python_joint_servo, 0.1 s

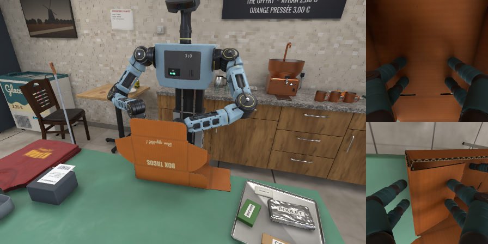R joints 18 35 -46 114 41 -80 -43, 395 -87 858, 15 28 -95, -11 96 27, 60, tips 18 -38 131, 19 38 131, -19 38 131, -19 -38 131. L joints 48 26 -82 89 52 -79 66, 412 72 797, 0 0 -100, -100 -2 0, 62, tips 19 39 131, 19 -39 131, -19 -39 131, -19 39 131. Torso joints 773. Base. Camera 1094 264 1364, -88 -23 -41, -26 97 2
right.servo_j([0.311, 0.619, -0.811, 1.998, 0.712, -1.398, -0.754])
right.gripper.move(0.060)
right.move_thumb(0.018, -0.038, 0.131)
right.move_index(0.019, 0.038, 0.131)
right.move_middle(-0.019, 0.038, 0.131)
right.move_ring(-0.019, -0.038, 0.131)
left.servo_j([0.838, 0.448, -1.427, 1.561, 0.909, -1.383, 1.149])
left.gripper.move(0.062)
left.move_thumb(0.019, 0.039, 0.131)
left.move_index(0.019, -0.039, 0.131)
left.move_middle(-0.019, -0.039, 0.131)
left.move_ring(-0.019, 0.039, 0.131)
torso.move(0.773)
base.move(0.000, 0.000, 0.000)

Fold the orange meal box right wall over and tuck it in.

right.servo_j([0.354, 0.562, -0.881, 1.961, 0.595, -1.486, -0.690])
right.gripper.move(0.034)
right.move_thumb(0.018, -0.025, 0.129)
right.move_index(0.019, 0.018, 0.128)
right.move_middle(-0.019, 0.018, 0.128)
right.move_ring(-0.019, -0.018, 0.128)
left.servo_j([0.830, 0.442, -1.431, 1.539, 0.907, -1.367, 1.140])
left.move_thumb(0.019, 0.037, 0.131)
left.move_index(0.019, -0.041, 0.131)
